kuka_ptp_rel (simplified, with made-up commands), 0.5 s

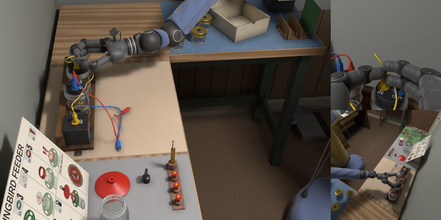R joints 41 58 -70 80 32 -18 158, 1015 -585 175, 99 -9 -4, -9 -99 4, 0, tips 0 -13 158, 15 4 159, -15 12 160. Torso joints 839. Camera 1262 559 953, -34 -67 -66, -89 45 1

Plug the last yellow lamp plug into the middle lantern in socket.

PTP_REL {A1 -0.89, A2 1.06, A3 0.24, A4 2.11, A5 0.72, A6 -0.79, A7 -0.56}
GRIP(25.5)
SET_thumb({thumb_x 0.0, thumb_y -16.9, thumb_z 3.4})
SET_index({index_x 0.0, index_y 21.1, index_z 2.6})
SET_middle({middle_x 0.0, middle_y 15.6, middle_z 1.8})
